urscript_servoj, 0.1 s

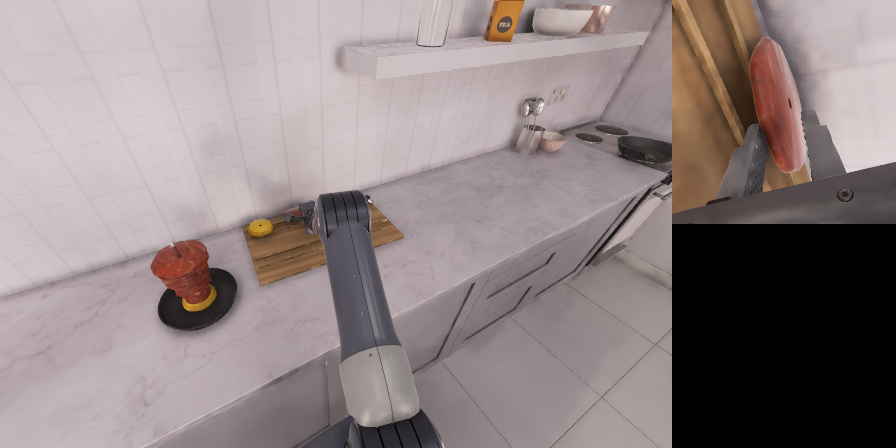R joints 15 69 56 -60 -13 144, 826 -163 58, 88 -4 -47, 47 -3 88, 30. Torso joints 579. Base. Camera 18 114 701, 69 -36 -63, -46 -89 0
servoj([0.2648, 1.2019, 0.9749, -1.0451, -0.2209, 2.5073])
rq_move(185)
set_torso([0.579])
set_base([0.000, 0.000, 0.0000])

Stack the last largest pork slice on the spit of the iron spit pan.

servoj([0.2666, 1.2187, 0.9606, -0.9627, -0.2407, 2.4282])
